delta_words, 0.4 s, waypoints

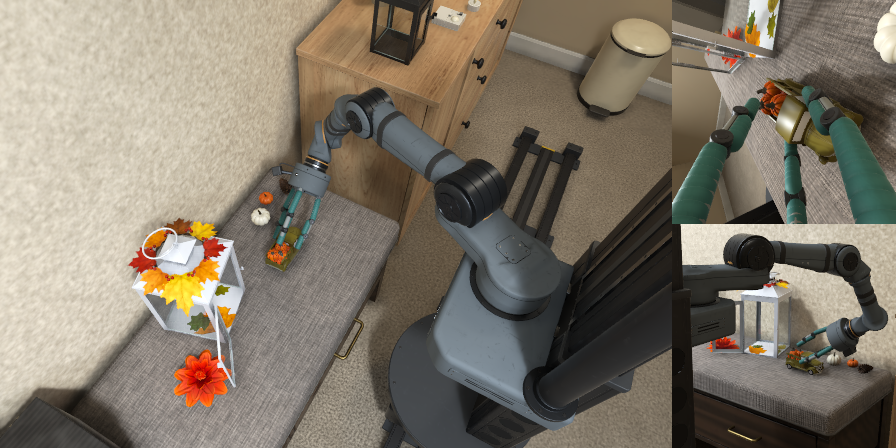R -98 1090 670, -36 56 -74, -66 40 63, 61. Base. Camera 1152, 3 83 55, 100 -3 0

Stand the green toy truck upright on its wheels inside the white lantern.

R right 0 tipaway 0 close 15
